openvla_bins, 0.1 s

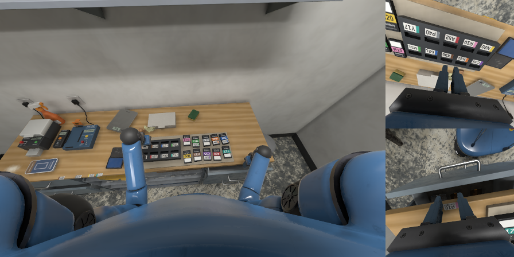R 370 246 861, 0 54 84, -100 6 -4, 37. L -270 92 755, -4 27 96, -99 12 -7, 13. Base. Camera 869, 0 -54 -84

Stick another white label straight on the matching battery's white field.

128 128 128 128 128 128 91 128 128 128 128 128 128 36 128 128 128
